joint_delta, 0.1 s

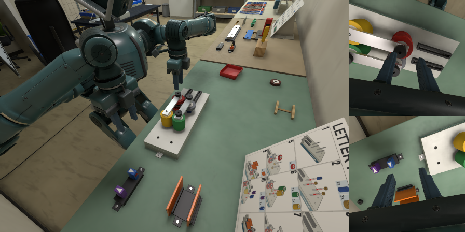R joints 113 75 -79 125 -66 113 -119, 314 -309 221, 2 0 -100, 11 99 0, 44. L joints 101 15 -79 110 -75 99 -78, 333 -5 171, 0 0 -100, -9 100 0, 37. Torso joints 286. Base. Camera 587 -521 542, -34 63 -70, 90 44 -5

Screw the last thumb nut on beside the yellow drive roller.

R465549474455410482457500 L546585505552560503478500 B500500500
